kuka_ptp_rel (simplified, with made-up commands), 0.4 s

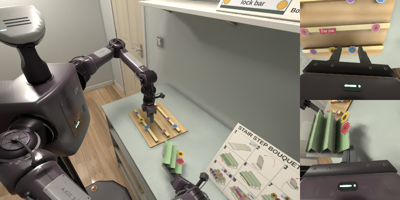R joints 70 35 -99 62 -44 51 68, 526 -79 48, -19 84 -51, 77 -19 -61, 0. L joints 103 61 -121 115 -69 -3 -21, 411 277 86, 1 -1 -100, 31 -95 1, 48. Torso joints 785. Base. Camera 416 -489 787, 0 81 -59, 100 -3 -4

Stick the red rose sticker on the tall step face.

R: PTP_REL {A1 0.03, A2 -0.33, A3 -0.19, A4 -0.58, A5 0.00, A6 0.33, A7 -0.07}
R: GRIP(0.3)
L: PTP_REL {A1 -1.26, A2 14.08, A3 -2.56, A4 5.73, A5 0.39, A6 -6.18, A7 -1.31}
